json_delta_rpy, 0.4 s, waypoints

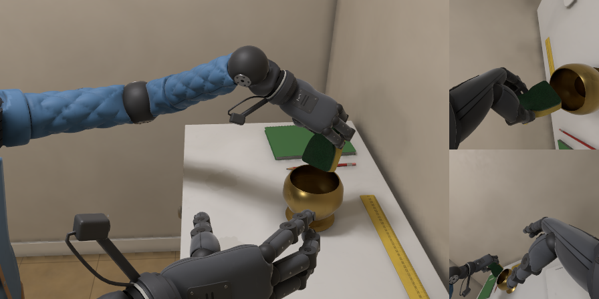R 560 -126 318, 31 92 -23, 95 -29 12, 96, tips 17 -13 122, 29 106 124, 6 107 125, -18 107 121. L 753 261 193, 52 46 -72, -68 74 -2, 39, tips 17 -15 124, 26 -71 125, 6 -70 126, -13 -40 65. Camera 508 -513 671, 4 84 -55, 100 -5 0

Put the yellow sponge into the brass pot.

{"right": {"position": {"x": 0.3, "y": -0.1, "z": -0.3}}, "left": {"position": {"x": -7.2, "y": -6.8, "z": -26.1}, "rotation": {"roll": 0.0, "pitch": 0.1, "yaw": 0.0}, "grip": 0.25, "thumb": {"thumb_x": -0.1, "thumb_y": -8.6, "thumb_z": -0.1}, "index": {"index_x": -0.1, "index_y": 4.2, "index_z": -0.1}, "middle": {"middle_x": 0.0, "middle_y": 3.6, "middle_z": -1.0}, "ring": {"ring_x": 0.0, "ring_y": 0.0, "ring_z": -0.5}}}
